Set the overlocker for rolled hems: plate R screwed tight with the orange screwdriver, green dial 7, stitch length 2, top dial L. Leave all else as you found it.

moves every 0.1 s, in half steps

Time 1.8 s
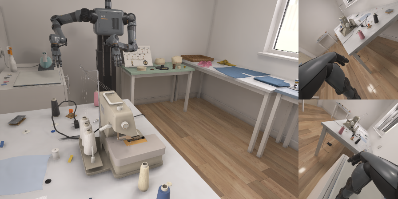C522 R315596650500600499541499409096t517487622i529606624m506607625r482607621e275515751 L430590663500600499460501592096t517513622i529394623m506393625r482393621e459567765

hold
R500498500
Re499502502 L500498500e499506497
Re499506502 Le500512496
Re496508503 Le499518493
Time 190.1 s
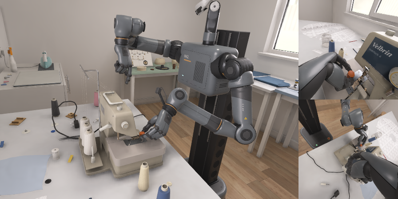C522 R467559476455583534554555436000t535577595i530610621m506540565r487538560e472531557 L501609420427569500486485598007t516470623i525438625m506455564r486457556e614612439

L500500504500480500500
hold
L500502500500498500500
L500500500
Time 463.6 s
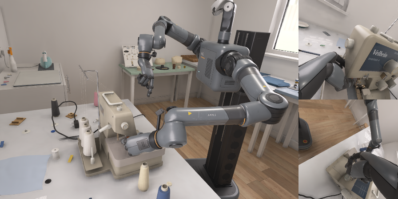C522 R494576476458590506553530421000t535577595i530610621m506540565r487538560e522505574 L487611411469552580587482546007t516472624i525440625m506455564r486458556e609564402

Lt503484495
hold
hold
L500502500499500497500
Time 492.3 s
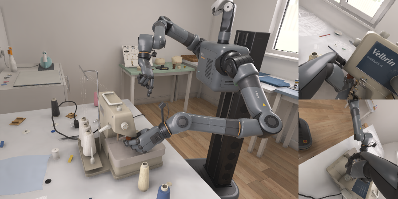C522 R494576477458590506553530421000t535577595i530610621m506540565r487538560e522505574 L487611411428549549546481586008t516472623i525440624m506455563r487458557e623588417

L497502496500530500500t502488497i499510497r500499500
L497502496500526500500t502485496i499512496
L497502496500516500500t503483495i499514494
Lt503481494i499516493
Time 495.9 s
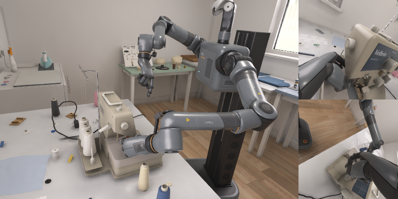C522 R494576476458590506553530421000t535577595i530610621m506540565r487538560e522505574 L486611411477548584592481536007t515471623i525441624m506455563r486457557e605573406

hold
hold
L498502499498500499500t503486496i499512495
L500500500498498499500t500498499i500502499
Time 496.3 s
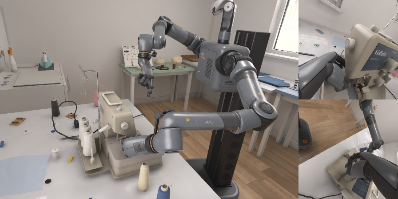C522 R494576476458590506553530421000t535577595i530610621m506540565r487538560e522505574 L486611410477549584592482536007t516471623i525440624m506455563r486457557e605573406

Lt500501500i500499500
Lt500501500i500499500
L499500502501498498500t500502500i500499500
L499500502500496500500t500502500i500498500
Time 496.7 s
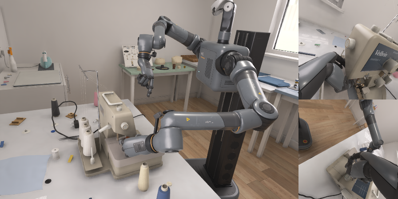C522 R493576476458590506553530421000t535577595i530610621m506540565r487538560e522505574 L486611410476549584591481538011t515474623i525438624m506455563r486457557e605573406

L502498501500488500500t501505500i501493500m500501503r500501503
L504498500498476499500t502505501i501493501m500501507r500501505
L506498501498470499500t501503501m500502507r500501505
L506500501500468500500i500497500m500500507r500501505
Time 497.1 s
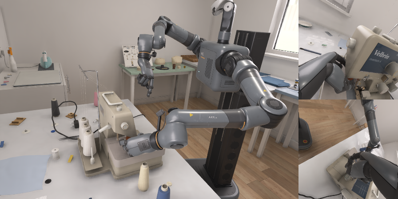C522 R493576476458590506553530421000t535577595i530610621m506540565r487538560e522505574 L486611410462550578583481553018t516479624i526431625m506457570r487458562e611569404

L504500502500468500500t500499500m500500505r500501505
L504500502500470500500i500499500r500501504
L504500506502472501500e525502503
L505500509502472501500m500500501
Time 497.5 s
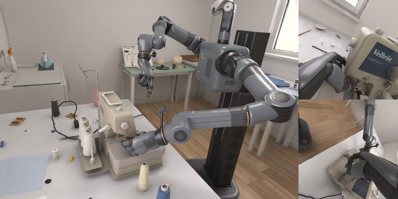C522 R493576477458590506553530421000t535577595i530610621m506540565r487538560e522505574 L486611411446549568570481569018t516478624i526430625m506456574r487460566e617562402

L505498504502470501500
L504498500500468500500
L503500499499474502500
L500500500499486502500
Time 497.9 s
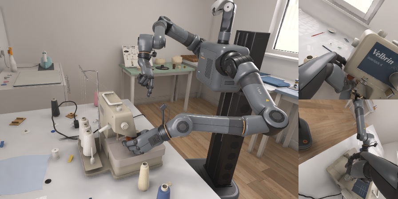C522 R494576476458590506553530421000t535577595i530610621m506540565r487538560e522505574 L487611411434549557556481581018t516478624i526430625m506456575r487460566e623582413

hold
hold
hold
hold
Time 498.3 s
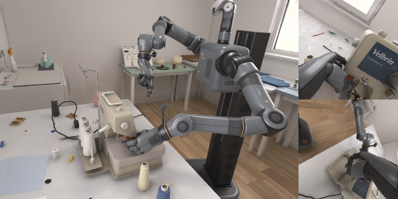C522 R493576476458590506553530421000t535577595i530610621m506540565r487538560e522505574 L487611411433549556555481582018t516478624i526430625m506456575r487460566e623584414

L502500501500492500500t501498500i500501500
L501500503500484500500t500495500i499505500
L503500504500480500500t500495500
L503498504500480500500t500495500i500505500
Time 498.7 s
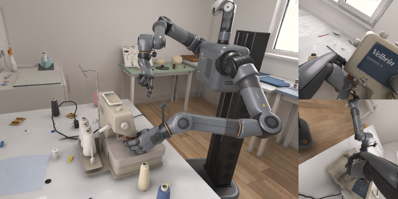C522 R494576476458590506553530421000t535577595i530610621m506540565r487538560e522505574 L487611411427549548545481587013t516475624i525434625m506456575r487460566e623590419

L501500503500484500500t501500500i499505500
L499502502500490500500i500505500
L497502501i500505500
Li499505500
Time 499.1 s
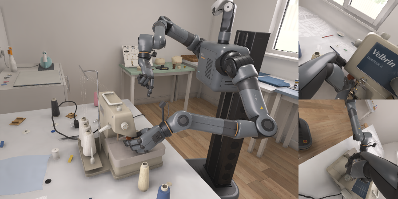C522 R494576476458590506553530421000t535577595i530610621m506540565r487538560e522505574 L487611411424549544540481590012t516476624i525440625m506456575r487460566e623595424

L497502501i499505500
R499500502500502500500 L496502503500502500500
L495504502500512500500t501493499i500505498m500500499
L494504499500526500500t501489498i499507497m500500497r500500498
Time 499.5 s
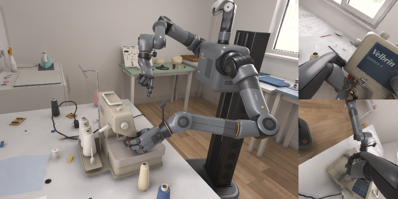C522 R494576477458590506553530421000t535577595i530610621m506540565r487538560e522505574 L487611411427549548545481587010t516476624i524443625m506456574r487460566e623593422

L495504497500534500500t501489498i499508497r500500497
L495504497501536498500t501487498i499509497m500500497e491400427
L497504496499534497500t501487497i499511496m500500497r500500497
L496504498498534499500t501486497i499512496m500500497r500500497
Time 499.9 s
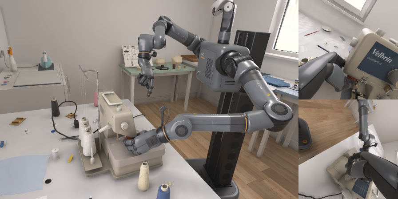C522 R494576477458590506553530420000t535577595i530610621m506540565r487538560e522505574 L486611411442549565566481573008t516474624i524443625m506456570r487459562e621574408

L497504496500530500500t502485497i499513495m500500497
L498506490499522497500t502485496i499514494m500500497r500500497e459404469
L497504492499520497500m500500497e475476492
L496502500500522500500i499513495m500500497r500499497
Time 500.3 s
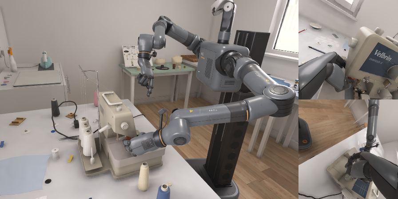C522 R493576477458590506553530420000t535577595i530610621m506540565r487538560e522505574 L486611410454549574578481560008t517475624i524443625m506456566r487459559e613556401

L496502500500528500500
L496504500500534500500m500499498
L495504502500536500500m500499498r500499499
L495502502500532500500
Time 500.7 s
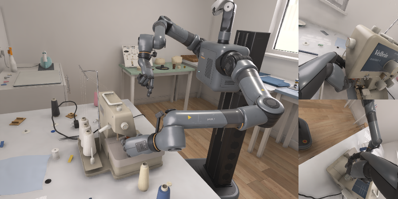C522 R494576477458590506553530420000t535577595i530610621m506540565r487538560e522505574 L486611410472549583589482541009t517474624i524443625m506455564r487458557e608568404

L497502501501520498500
hold
L500502500498502499500
hold
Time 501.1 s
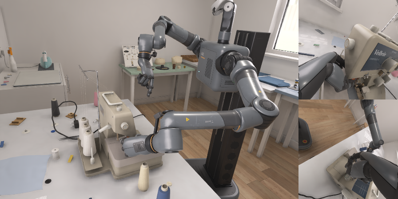C522 R494576477458590506553530420000t535577595i530610621m506540565r487538560e522505574 L486611411477549584592482535009t516474624i524443625m506455563r486458557e605571405

L498504499
hold
hold
hold
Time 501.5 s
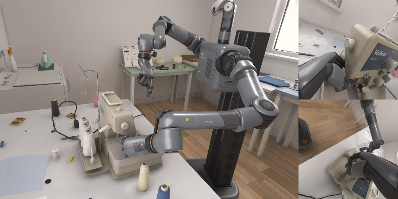C522 R494576477458590506553530420000t535577595i530610621m506540565r487538560e522505574 L486611411477549584592482535009t516474624i524443625m506455563r487458557e605571405

L496504500501498498500
hold
L496504500499498497500
hold
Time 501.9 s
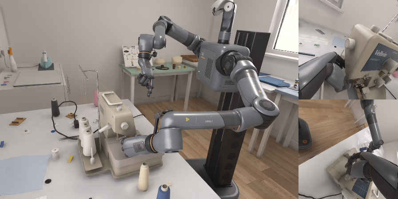C522 R494576477458590506553530421000t535577595i530610621m506540565r487538560e522505574 L486611410476549584591482537009t516475624i524443625m506455563r487458557e605571405

L496502500
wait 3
L496502500500498500500t502487497i499509496r500499499
L496502500500496500500t502488498i499508497
L496502500499496497500t502490498i499506498
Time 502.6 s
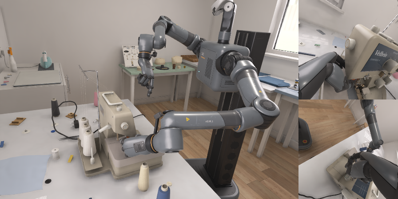C522 R494576477458590506553530421000t535577595i530610621m506540565r487538560e522505574 L485611410475548584591482538009t516475624i524443624m506455563r486457556e605571405

L497502501499496497500i500505498m500500501r500500501
Lt502491499r500501502
L497500501498498499500t502492499i500505499m500500502
Li500505499m500501502r500501502
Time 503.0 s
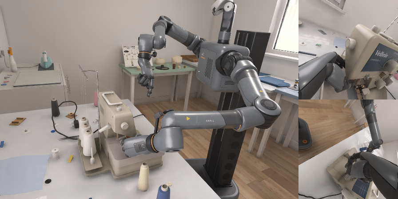C522 R494576476458590506553530421000t535577595i530610621m506540565r487538560e522505574 L485611410473549583590482540010t516475624i524442625m506455564r487458558e606570404

Lt502493499m500501502
Lm500500502r500501502
Li500504498m500500502
hold
Lr500500501
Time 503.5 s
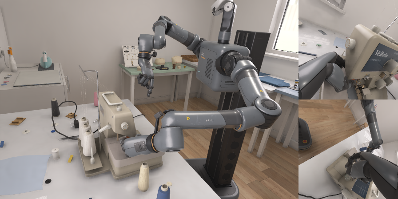C522 R494576477458590506553530420000t535577595i530610621m506540565r487538560e522505574 L486611410473549583590482540009t516475624i524442625m506456568r487459560e606570404

hold
Lm500500501
hold
L495500502
L493500501500498500500
